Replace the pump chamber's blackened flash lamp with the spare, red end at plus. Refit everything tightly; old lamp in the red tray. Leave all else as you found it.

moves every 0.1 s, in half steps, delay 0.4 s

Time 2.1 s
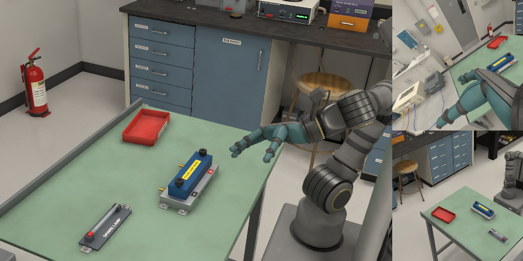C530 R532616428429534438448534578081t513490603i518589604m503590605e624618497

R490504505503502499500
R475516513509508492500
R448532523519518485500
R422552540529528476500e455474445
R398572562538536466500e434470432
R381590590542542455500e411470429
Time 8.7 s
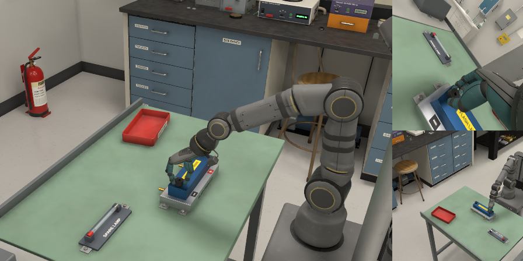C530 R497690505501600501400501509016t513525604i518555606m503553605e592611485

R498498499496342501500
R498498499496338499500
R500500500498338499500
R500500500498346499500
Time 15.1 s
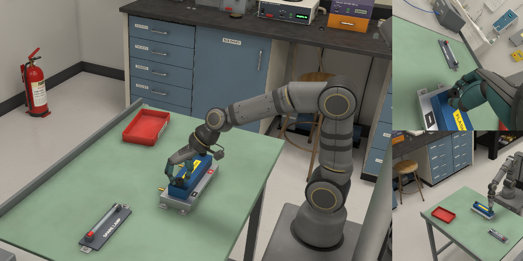C530 R497690505501600500402501481016t512525604i518556606m503552605e589611487

R501500498498336499500
R503500499500346500500
R503500499500372500500
R503498499500408500500t502511497i499492498m501498499
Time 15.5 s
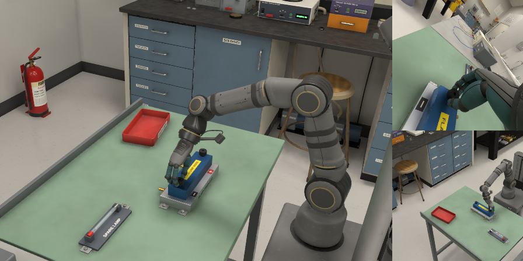C530 R497690505500600501445501416017t511524605i518554605m503552605e576614495

R502498501501448498500t500503500i500498500m500499500
R502498501501478498500t500499500i500501500m500501500
R502500501501500498500t500499500i500502500m500502500
R502500501500518500500t500499500i500502500m500503500
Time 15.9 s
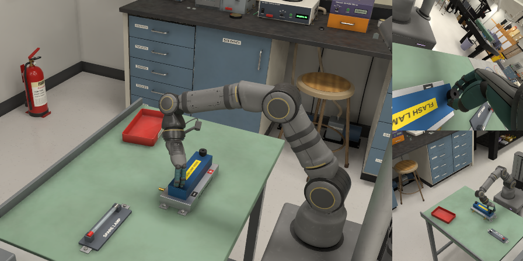C530 R497690505499600500522500402017t512524605i518554605m503551605e561624503

R501500503500542500500t500498500i500503500m500503500
R499500502502570501500t500495499i500505500m500507500
R499500502500606500500t501495499
R499498502500634500500t501498499
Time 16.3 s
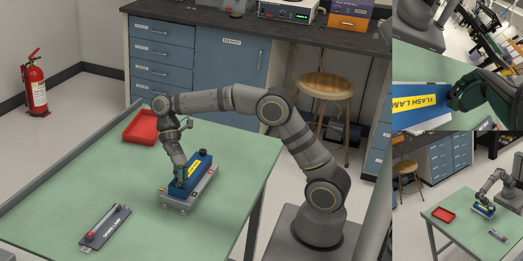C530 R497690505500600500536500407020t512521605i518556606m503553605e557627504

R501498503500652500500t501500500
R501498503500660500500
R501498503500662500500
R501498504499656502500
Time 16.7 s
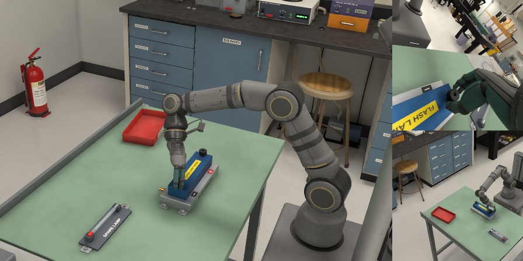C530 R497690505500600500496500400031t512517604i518561606m503560605e562623503

R501498504499636502500
R501500504499618502500
R501500503499602502500
R499498502499594502500
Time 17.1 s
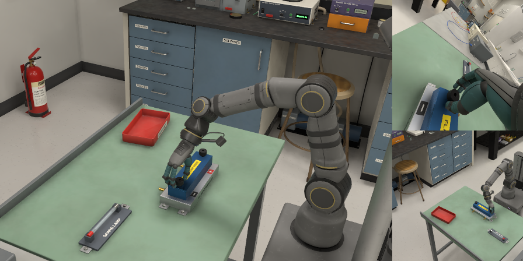C530 R497690505501600501421501439031t512517604i518561606m503560605e578614494

R498498499501590503500
R498498499499588502500
R497498501499588502500
R497498503500598500500
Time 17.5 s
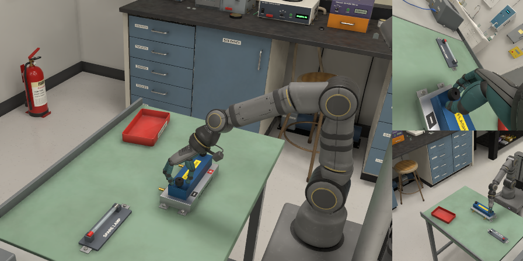C530 R497690505501600500400501500031t512517604i518561606m503560605e590611487

R496496505502610501500
R496496505504626501500
R496496505505640504500
R499496504505652504500
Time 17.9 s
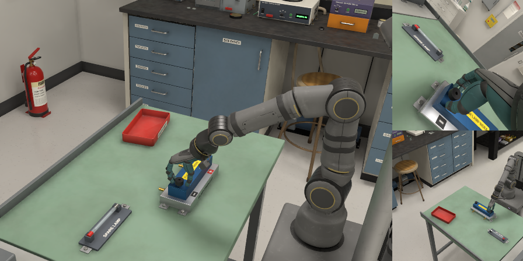C530 R497691505501600499411502546031t512517604i518561606m503560605e592611484

R499498504503660503500
R501498503502662501500e370560538
R502500501501664498500
R504500501501652496500t500505500i500494499m500496500
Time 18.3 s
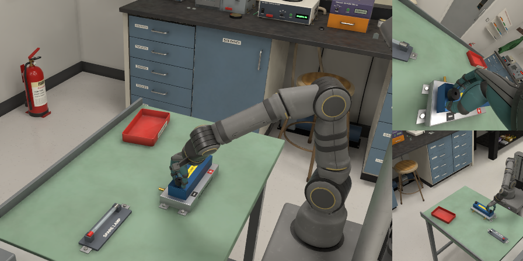C530 R497690505501600499461502592031t512517604i518561606m503560605e584612487

R504500501501628496500
R502500501503592499500t500505500i500494500m500496500
R502500501503554499500t500504500i500496500m500496500
Rt500499500i500501500m500496500
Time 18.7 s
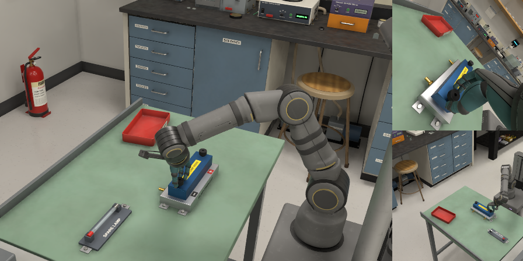C530 R497690505499600499547501588031t512517604i518561606m503560605e564620493

Rm500496500
Rm500495500
Rm500495500
R500498500497496501500t501503500i500499500m501500500
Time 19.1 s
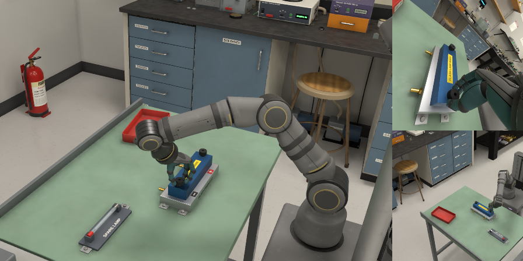C530 R497690505500600500583500555021t512522605i518556605m503555605e553628495

R500498500497464501500t501508499i499496500m501499499
R499498502499424502500t501508498i499496499
R501498503500384500500t500508499i500495499m500496499
R501498503500358500500t500508498i500494498m500495498e593438486
R499498502500346500500t500510497i500493498
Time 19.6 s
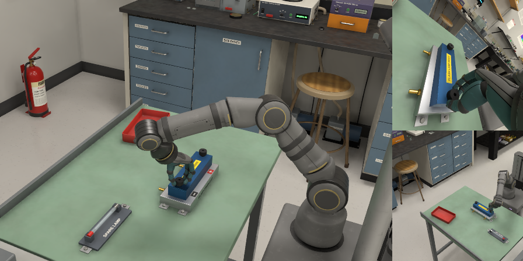C530 R497690505500600500584500554021t512520604i518557605m503552606e553628495

R499498502502340501500t500512497i500492498m500495498
R499498502502338501500t500513496m500495498
R499500502502340501500t500515496i499491498m501494498
R500500500502356501500t501516495
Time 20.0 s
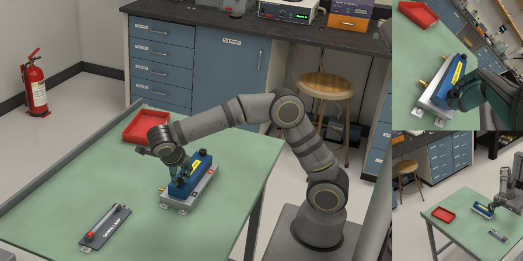C530 R497690505499600500556501583019t513523604i518556605m503552605e562621493

R500500500500374500500i499491497
R500500500500388500500
R497498501499398502500t499514496i500489497m500493497
R497498501499406502500
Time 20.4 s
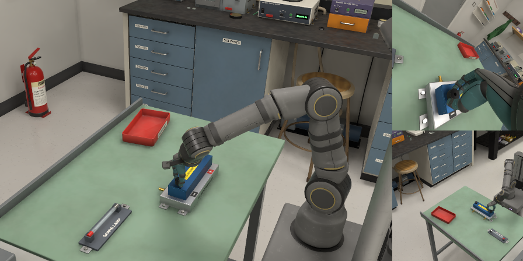C530 R497690505500600499462501593017t513523604i518555605m503552605e582613488

R497498501499412502500
R497500501499414502500
R497500501497406501500
R498498499497394501500
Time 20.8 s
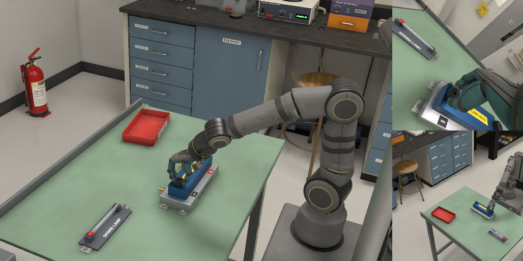C530 R497690505501600500413501549017t514525604i518556605m503553606e592611483

R496498499497382501500
R496498499497364501500
R496498499497352501500
R499498497496342501500
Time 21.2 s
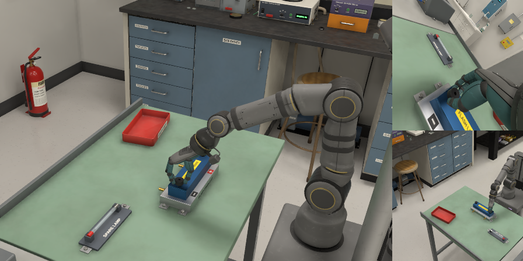C530 R497690505501600501400501503017t513525604i519556605m503553605e591611486

R499498497496338501500
R501498498498338499500
R500500500498346499500
R500500500498374499500
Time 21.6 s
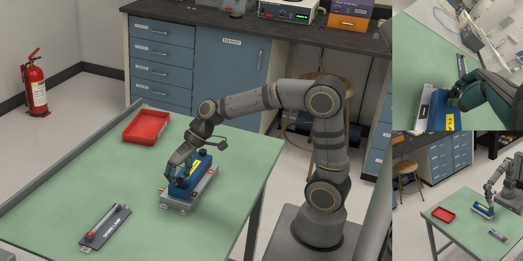C530 R497690505501600502421502438017t512524604i519555605m503552605e581613493

R500500500498408499500t500511497i499495498m500496498
Rt500502500i500499500m500499500
Rt500499500i500501500m500501500
R500498500500500500500t500498500i500501500m500502500
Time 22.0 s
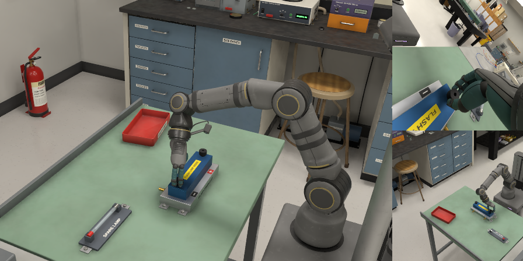C530 R497690505500600501497501400017t512523604i519554605m503552605e564622503

R500498500500518500500i500502500m500502500
R499498502500542500500t500498500i500502500m500503500
R499500502500572500500t500495500i500505500m500508500
R501500503500606500500
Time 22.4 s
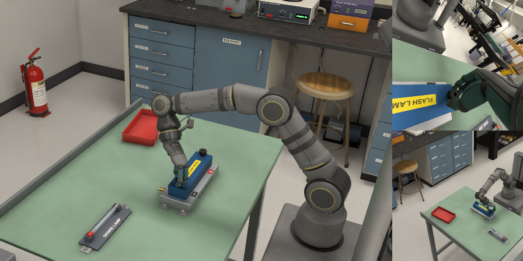C530 R497690505500600500536500407019t513522605i518555605m503552605e557627505

R502500501500634500500t500498500
R501498503500652500500i499501500
R501498503500660500500t500501500m501500500
R501498504500662500500
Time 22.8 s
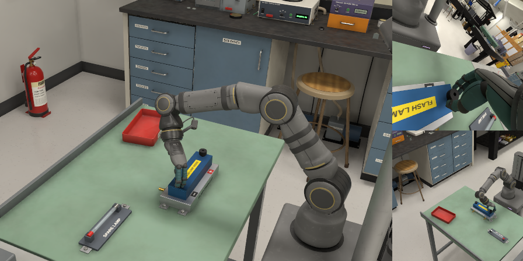C530 R497690505500600500525500403024t513520605i519557605m503555605e560625504

R501500504499656502500
R501500504499638502500
R501500503499618502500
R499498502499602502500
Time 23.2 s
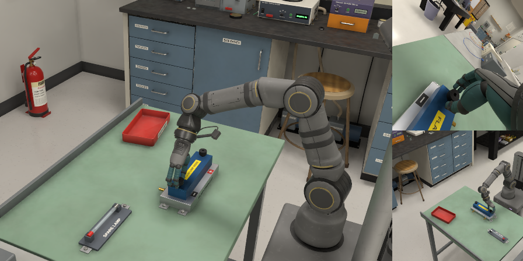C530 R497690505500600501445501416032t513517605i518561605m503561605e575616497

R499498502499594502500
R498496499499590502500
R498496499499588502500
R497498501501588503500
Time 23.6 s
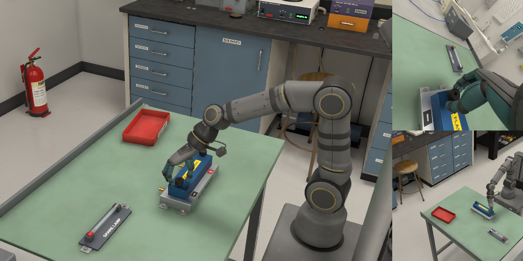C530 R497690505501600500402501480031t513517605i518561605m504561605e588611488

R497498503501598503500
R496498505501610503500
R496496505501626503500
R498496506503640503500
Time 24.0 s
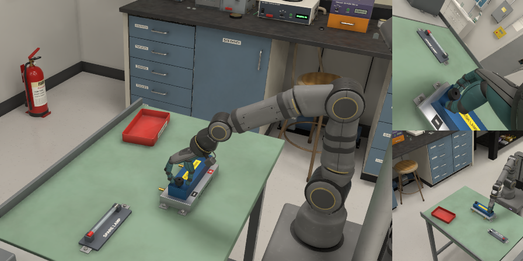C530 R497690505501600499405502530031t513517605i518561605m504561605e592611484

R498496506504652501500
R499498504504660501500
R499498502502662501500
R502500501503664499500
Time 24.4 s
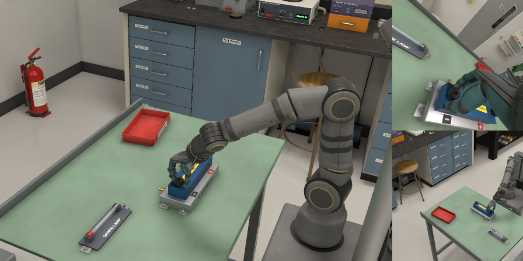C530 R497690505501600499436502576031t513517605i518561605m504561605e588611485

R504500499501652498500t500506500i500495500m500495500
R504502499501628496500
R502500501501594498500t500506500i500495500m500495500
R502500501501554498500t500505500i500494500m500495500
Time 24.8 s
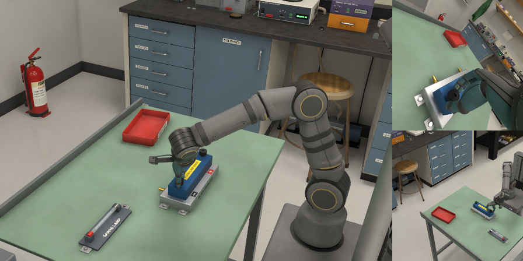C530 R497690505500600499504501600031t513517605i518561605m504561605e569617492

Rt500500499i501500500m500495500
Rt501499500i500501500m500495500
Rt501506499i500496499m500499499
Rt501513497i499491498m500499498
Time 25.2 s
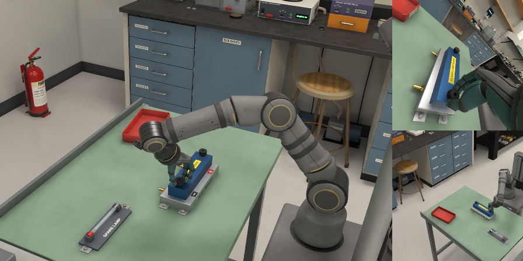C530 R497690505500600500578500562022t512522605i518557606m504556605e555627495

hold
Rt501513497m500498499
R501498504i500491497m500497499
Rt502513496
Ri500490497
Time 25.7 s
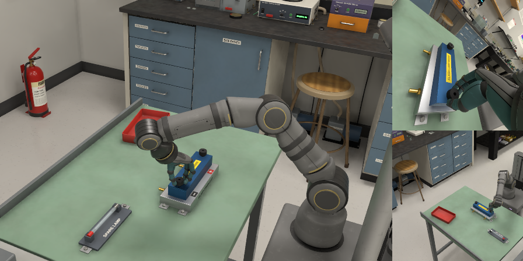C530 R497690505500600500584500554018t512524605i518555606m504553605e553628495

R501498504t502515495
Rt502516495i499489497m500497499
Rt503518495i499488497m500496499
hold
R501498504500496500500i499488496
R501498504500464500500
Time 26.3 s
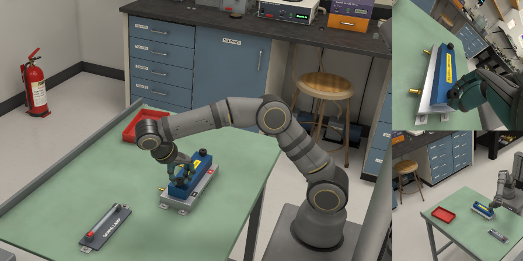C530 R497690505500600500584500554017t512524604i518555605m504553605e553628495

R501498504500424500500
R501498504500384500500
R501498504500358500500
R499498504500346500500
R499498504502340501500
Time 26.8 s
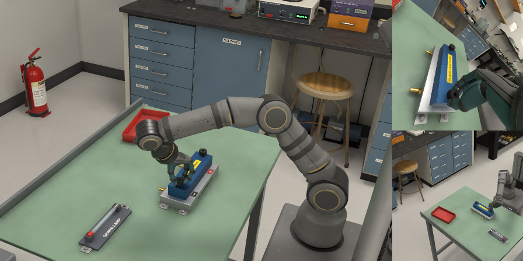C530 R497690505500600500580500560017t511524605i518554606m503552605e553628495

R499498504502338501500
R499498502500338500500
R499498502500354500500
R499498502499372502500
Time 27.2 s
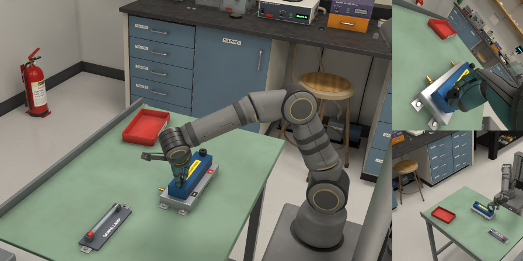C530 R497690505500600499517501598017t511524605i518554605m503552605e566619492

R499498502501388503500
R497498501501398503500
R497498501501406503500
R497498501501412503500
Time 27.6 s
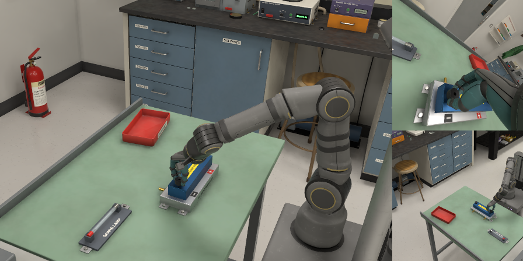C530 R497690505501600499437502578017t512524605i518555606m503552605e586612486

R497498501501412503500
R497498501499404502500
R497498501499394502500
R496498499499380502500
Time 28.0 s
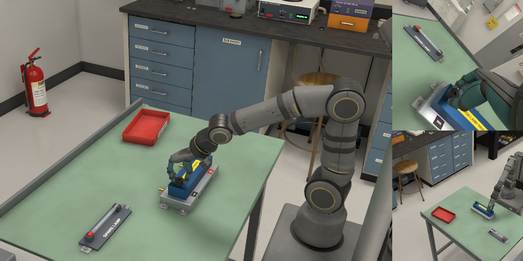C530 R497690505501600499406501533017t512525605i518556606m503552605e592611484

R496498499499364502500
R499498497499350502500
R499498497499342502500
R501498498497338501500
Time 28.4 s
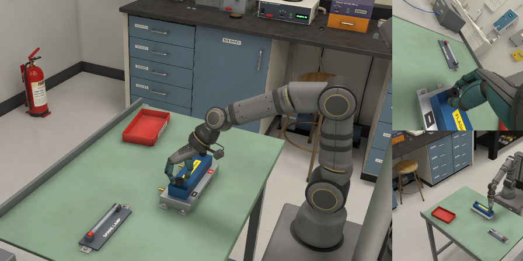C530 R497690506501600500402501481017t512525605i518556606m503552605e590611487

R501498498497338501500
R503498499498346499500
R503498499498374499500
R504498501500408500500t501511497i499491498m500498500
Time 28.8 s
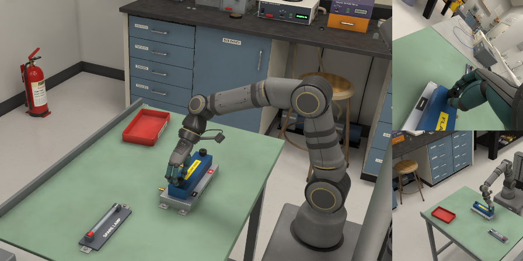C530 R497690505500600501445501416017t512524605i518555606m503552605e576615495

R504498501500448500500t500503500i500498500m500499500
R504498501500478500500t500499500i500501500m500501500
R502498501501500498500t500499500i500501500
R502500501501518498500t501499499i500502499m500502499
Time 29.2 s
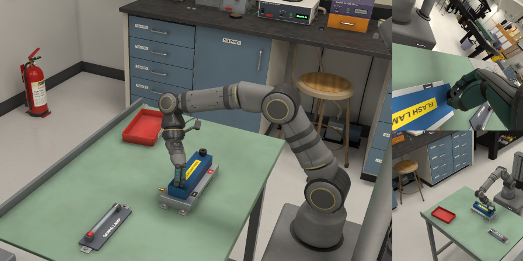C530 R496690505500600500522500402017t512524605i518555606m503552605e560624503

R501500503502542501500t501498500i500503500m500503500
R501500503502572501500t501494500i500506500m500507500
R499498502500606500500t501494500i500504500
R499498502500634500500t501497500i500502500
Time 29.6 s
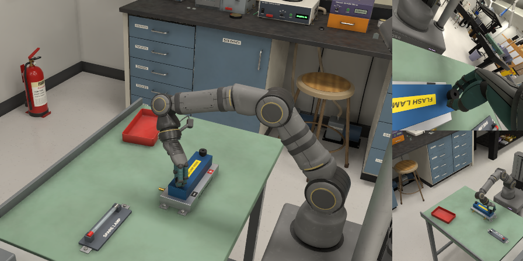C530 R497690505500600499536500407021t511522605i518557606m503554605e557627504

R499498502500652500500
R501498503500660500500
R501498503500662500500t500501500i500499500
R503498505499656502500
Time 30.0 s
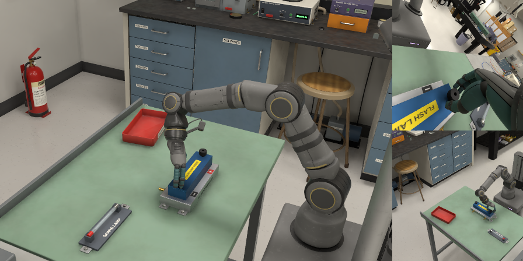C530 R497690505500600500496500400032t512517605i518562606m503560605e562623502

R501500503499636502500
R501500503499618502500
R499500502499602502500
R499498502501594503500
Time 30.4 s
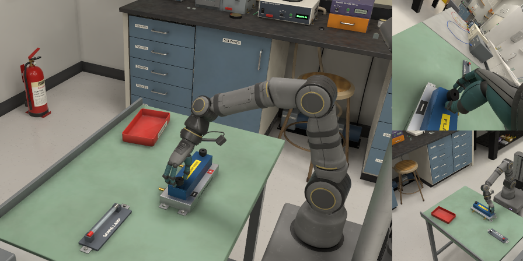C530 R497690505501600501421501439031t513517605i518561606m503561605e579614494

R497496501501590503500
R497496501499588502500
R497498501499588502500
R497498501499598502500
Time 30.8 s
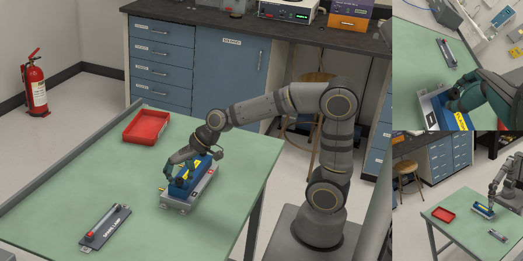C530 R497690505502600500400502500031t513517605i518561606m503561605e590611487

R497498503501610503500
R496496505503626503500
R496496505503640503500
R498496506504652501500
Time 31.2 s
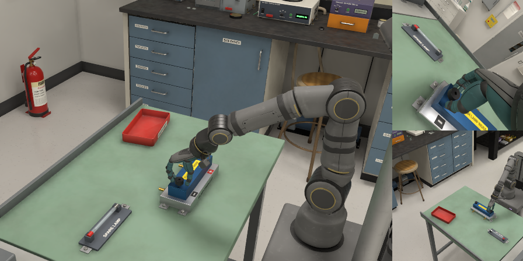C530 R497690505502600499411502546031t513517605i518561606m503561605e592611484

R499498504504660501500
R501498503503662499500
R502500501503664499500
R504500499503652499500t500506500i500494500m500495500e393566526
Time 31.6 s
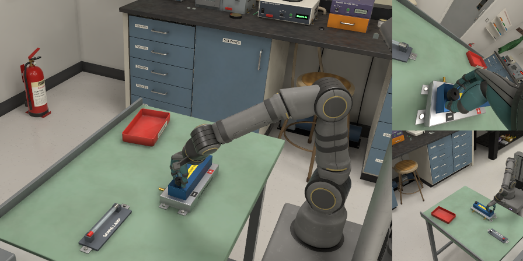C530 R497690505501600499460501592031t513517605i518561606m503561605e584612487

R503500499503628499500
R502500501501594498500t500506500i500493500m500495500
R502500501501554498500t500501500i500493500m500495500
Ri500498499m500495500
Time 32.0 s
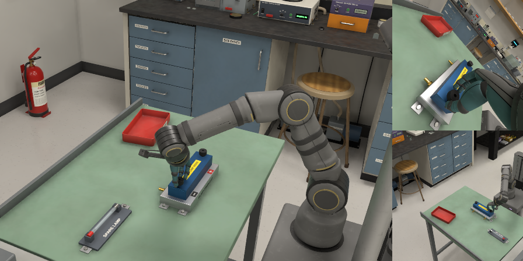C530 R497689505499600499547501588031t513518605i518561606m503561605e564619492

Rm500495500
Rt500501499m500495500
Rt500506498i499495499m501499499
Rt501512497i499491498m501498498
